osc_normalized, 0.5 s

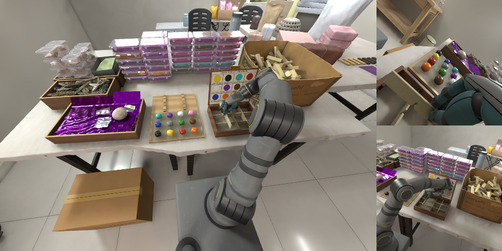R 427 -98 75, 0 14 -99, 7 99 14, 0, tips 12 35 104, 20 43 105, 5 45 105. Base. Camera 15 148 525, 62 -9 -78, -14 -99 0

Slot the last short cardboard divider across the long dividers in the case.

[0.011, 0.000, -0.061, 0.002, -0.011, -0.019, 0.99, 0.000, 0.000, 0.000, 0.000, 0.000, 0.000, 0.000, 0.000, 0.000, 0.000, 0.000, 0.000]
